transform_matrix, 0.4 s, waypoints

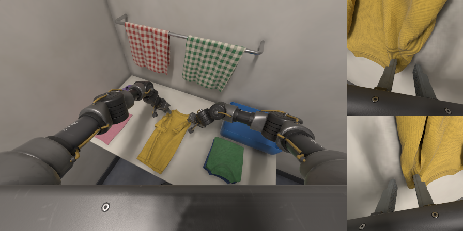R 561 -124 27, 40 18 -90, 35 88 33, 31. L 646 43 28, 12 -42 -90, 44 83 -33, 31. Base. Head 0 56. Camera 122 0 758, 56 0 -83, 0 -100 0
right matrix: -0.847 0.347 0.402 0.561 0.443 0.879 0.176 -0.124 -0.292 0.327 -0.899 0.027; gripper: 0.031
left matrix: -0.888 0.444 0.123 0.646 0.358 0.833 -0.422 0.043 -0.290 -0.330 -0.898 0.028; gripper: 0.031
base: 0.000 0.000 0.000
head: 0.001 0.977

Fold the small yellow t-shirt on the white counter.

right matrix: -0.940 -0.050 0.337 0.513 0.023 0.977 0.210 -0.106 -0.340 0.205 -0.918 0.086
left matrix: -0.625 0.778 0.054 0.607 0.705 0.593 -0.388 0.075 -0.334 -0.205 -0.920 0.085
